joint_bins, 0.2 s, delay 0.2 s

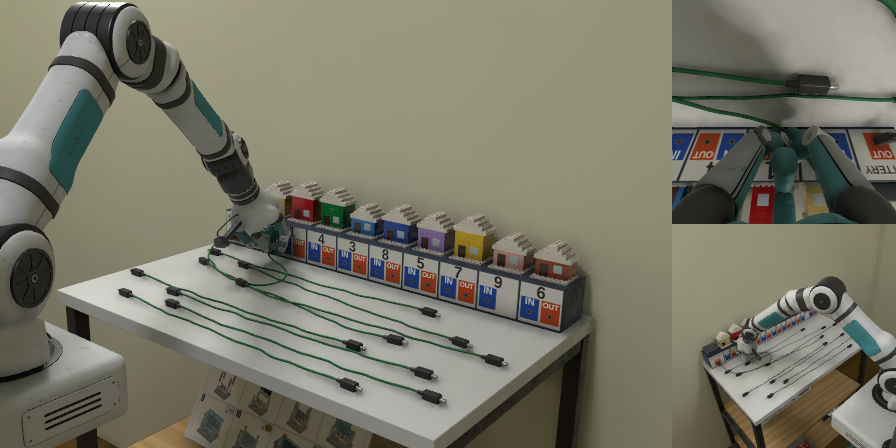R joints -20 40 87 -25 25 4, 759 211 27, 53 1 -85, 69 59 43, 15, tips 0 14 126, -13 10 110, 6 6 146, 14 -19 84, -6 -3 145. Torso joints 541. Base. Camera -357 -831 504, 76 60 -27, 62 -78 2

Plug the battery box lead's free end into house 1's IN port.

128 128 128 128 128 128 51 128 128 128 128 128 128 131 131 127 128 128 128 124 127 127 128 128 128 128
